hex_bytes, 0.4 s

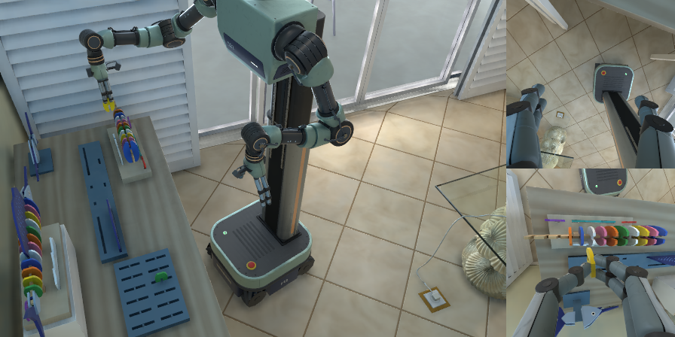R -549 1113 1457, 10 98 -19, 44 -21 -87, 0, tips 0 -6 144, 12 12 147, -12 11 147. L 32 1155 1029, 0 100 0, -58 0 82, 126, tips 0 75 145, 12 -74 147, -12 -74 147. Base. Camera 1375, 2 72 70, 100 -3 0

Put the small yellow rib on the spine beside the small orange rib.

8078017FD800800800FFF8008008008008008008008008007FB8007FF80080080000080080080080080080080080080072A6F66E3
